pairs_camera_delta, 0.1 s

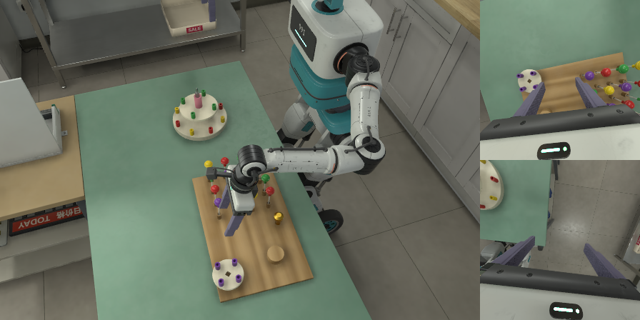R -129 -614 1641, 0 62 79, -29 -75 59, 128. L -38 166 1141, -25 63 73, -19 -77 60, 79. Base. Camera 1148, 0 -62 -79

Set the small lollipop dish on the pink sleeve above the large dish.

R: position x=+0 y=+0 z=+0 rotation rx=+0.0 ry=+0.0 rz=+0.0 | L: position x=+12 y=+44 z=-24 rotation rx=-0.5 ry=-0.6 rz=-0.8
